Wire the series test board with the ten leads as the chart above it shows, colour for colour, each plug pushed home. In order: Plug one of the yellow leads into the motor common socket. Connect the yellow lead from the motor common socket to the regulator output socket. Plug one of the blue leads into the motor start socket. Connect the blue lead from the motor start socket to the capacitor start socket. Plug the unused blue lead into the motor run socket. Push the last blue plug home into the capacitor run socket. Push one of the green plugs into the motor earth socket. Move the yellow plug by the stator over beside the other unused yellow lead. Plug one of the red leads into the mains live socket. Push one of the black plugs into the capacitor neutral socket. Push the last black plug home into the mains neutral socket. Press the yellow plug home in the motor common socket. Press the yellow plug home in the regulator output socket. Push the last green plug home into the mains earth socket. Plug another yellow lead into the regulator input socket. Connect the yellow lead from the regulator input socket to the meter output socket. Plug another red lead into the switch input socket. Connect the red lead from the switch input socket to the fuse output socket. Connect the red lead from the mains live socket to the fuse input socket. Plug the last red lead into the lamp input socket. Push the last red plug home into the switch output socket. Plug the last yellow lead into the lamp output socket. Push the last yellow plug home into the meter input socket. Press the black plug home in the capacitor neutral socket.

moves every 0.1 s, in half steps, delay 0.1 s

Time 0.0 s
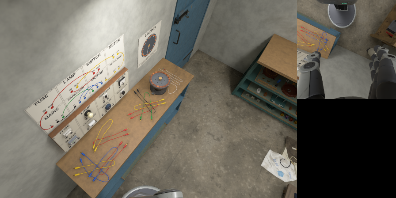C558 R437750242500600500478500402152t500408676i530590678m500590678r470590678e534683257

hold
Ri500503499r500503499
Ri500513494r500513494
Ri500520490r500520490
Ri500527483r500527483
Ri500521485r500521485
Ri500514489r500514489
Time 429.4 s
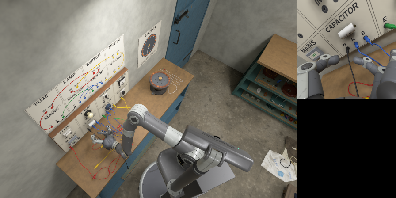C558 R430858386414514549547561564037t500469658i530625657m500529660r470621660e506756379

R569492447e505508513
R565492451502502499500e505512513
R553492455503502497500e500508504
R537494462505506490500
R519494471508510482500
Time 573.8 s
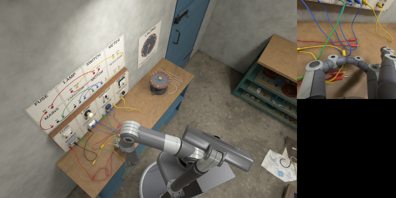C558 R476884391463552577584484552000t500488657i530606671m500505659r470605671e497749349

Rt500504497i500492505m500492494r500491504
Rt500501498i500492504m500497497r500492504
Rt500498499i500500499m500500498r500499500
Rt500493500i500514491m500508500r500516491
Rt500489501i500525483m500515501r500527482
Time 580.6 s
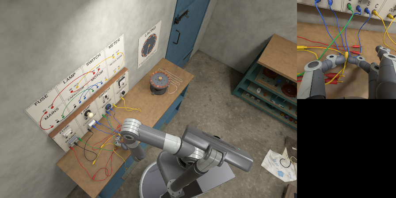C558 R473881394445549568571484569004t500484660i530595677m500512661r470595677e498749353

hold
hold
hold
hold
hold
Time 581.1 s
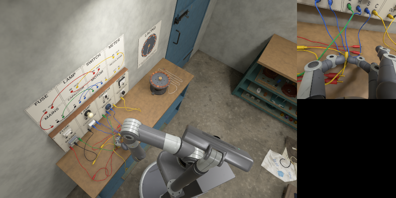C558 R473881394445549568571484569004t500484660i530595677m500512661r470595677e498749353

hold
hold
hold
hold
hold
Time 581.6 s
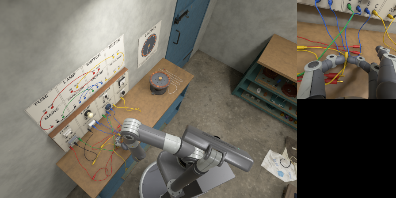C558 R473881394445549568571484569004t500484660i530595677m500512661r470595677e498749353

hold
hold
hold
hold
hold
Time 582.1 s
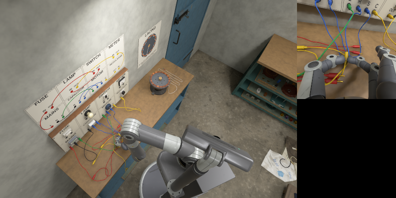C558 R473881394445549568571484569004t500484660i530595677m500512661r470595677e498749353

hold
hold
hold
hold
hold
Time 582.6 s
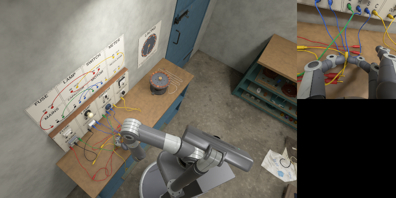C558 R473881394445549568571484569004t500484660i530595677m500512661r470595677e498749353

hold
hold
hold
hold
R504498499498500501500
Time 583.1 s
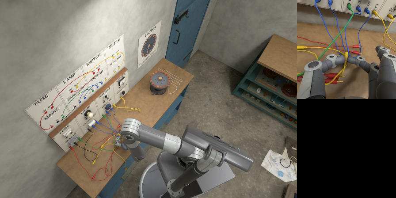C558 R473881394445549568571484569004t500484660i530595677m500512661r470595677e498749353

R509498494498498501500
R516498492499498503500
R523498487497498503500
R526498485495498504500
R530498488495498504500
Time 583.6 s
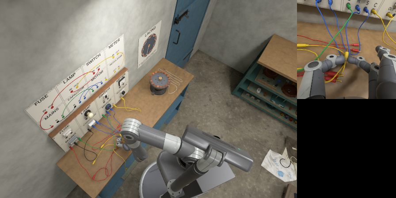C558 R476881392444550566570486570004t500484660i530595677m500512661r470595677e498749353

R532500494498496505500
R534500499500496504500
R537500507500496504500
R537502513500496504500
R539502517501496504500
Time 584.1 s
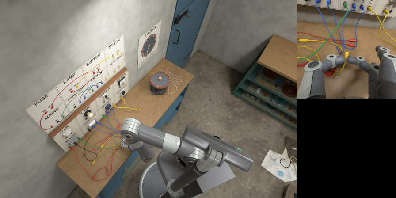C558 R485880391440549563568491573004t500484660i530595677m500511661r470595677e497753356

R540502519501496504500
R538502520500498504500
R538502520501498504500
R536498520501500504500
R533498524t500519486m500476483
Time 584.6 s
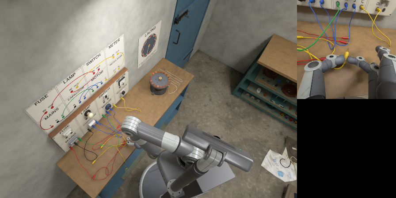C558 R496881396436546561566493575004t500483661i530595677m500511661r470595677e498760363

R532496528501504502500
R531494529
R531494531500506500500e507504517
R529494530500506500500
R525494527500506500500
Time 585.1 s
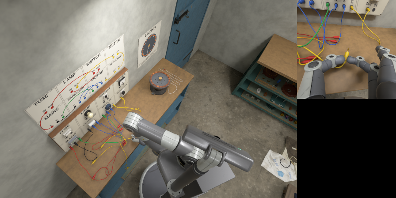C558 R505880404438545564569494572004t500483661i530595677m500511661r470595677e500762369

R524496523500506500500
R520496518
R513498510502502499500
hold
R501500502
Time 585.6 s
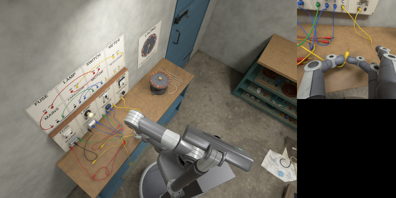C558 R510879409440545566572493569004t500483661i530595677m500510660r470595677e502763373

hold
hold
hold
Rt500520485m500476485
hold
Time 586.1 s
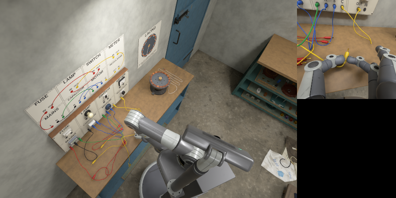C558 R510879410440545567572493569004t500483661i530595677m500510660r470595677e502763373

hold
hold
hold
hold
hold
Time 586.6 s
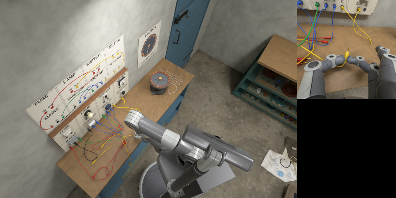C558 R510879410440545567572493569004t500483661i530595677m500511661r470595677e502763373

hold
hold
hold
hold
hold
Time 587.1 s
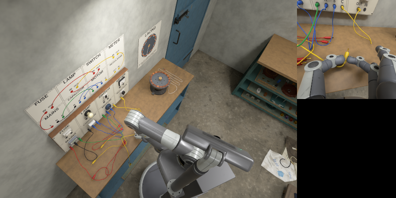C558 R510879410440545567572493569004t500483661i530595677m500511661r470595677e502763373

hold
hold
hold
hold
hold
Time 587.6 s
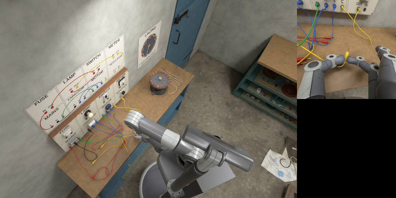C558 R510879410440545567572493569004t500483661i530595677m500511661r470595677e502763373

Rt500520484m500477486
hold
hold
hold
hold
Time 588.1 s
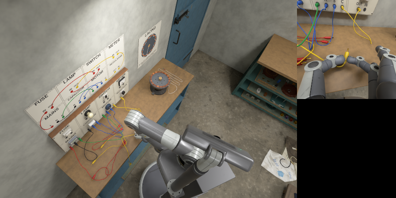C558 R510879410440545567572493569004t500483661i530595677m500511661r470595677e502763373

hold
hold
hold
hold
hold
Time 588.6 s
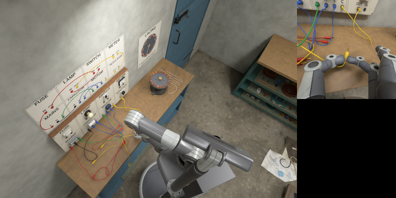C558 R510879410440545567572493569004t500483661i530595677m500511661r470595677e502763373

hold
hold
hold
hold
hold
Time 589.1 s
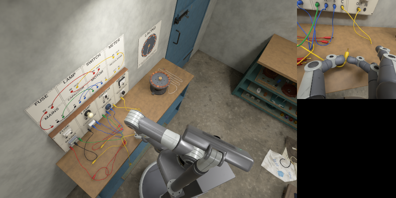C558 R510879410440545567572493569004t500483661i530595677m500511661r470595677e502763373

hold
hold
hold
R503498501498504501500
R503496503498510501500
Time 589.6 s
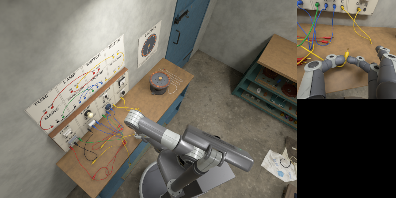C558 R510879410440545567572493569004t500483661i530595677m500511661r470595677e502763373

R502492506501518502500
R503490507501526504500
R504488509500530504500e499468486
R504486511497534503500
R504486511500536504500
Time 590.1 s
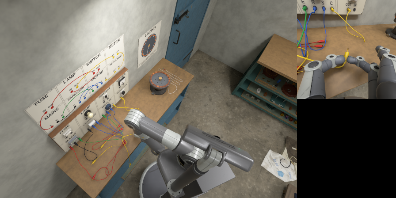C558 R511876412453544577584496554004t500484661i530595677m500511661r470595677e502757372

R504486511500534504500
R504484511499532503500
R506482515499528503500
R509480518501522502500
R513476523503516501500
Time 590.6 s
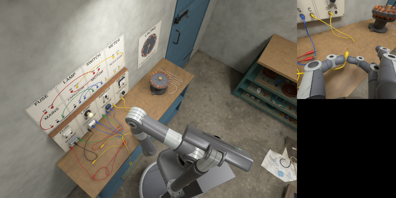C558 R513872415477544587597500525004t500484660i530595677m500511661r470595677e504747370

R514472525504512500500
R515470526504508500500
R513470527504506500500
R515470526504506500500
R515470526504508500500
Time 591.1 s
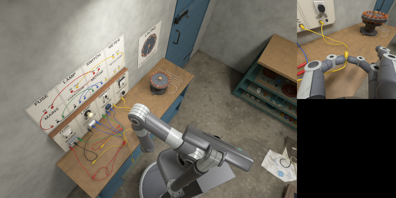C558 R517865422487541590599500515004t500485659i530595677m500512663r470595677e508740371

R515470526504508500500m500474482
R515470526504506500500e519476510
R515472526504506500500t500516489m500473480e520478512
R515470526506506500500
R514470525506506498500t500515491m500472479
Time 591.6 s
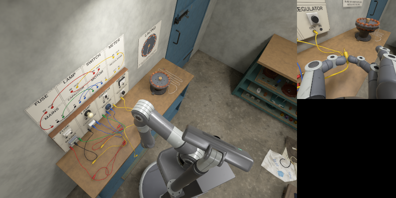C558 R521856430493537593600500508003t500487656i530595677m500513664r470595677e513733373

R514470525504508500500
R515470526504508500500
R515470528504506500500
R515472526504506500500m500471477
R514472525504506500500
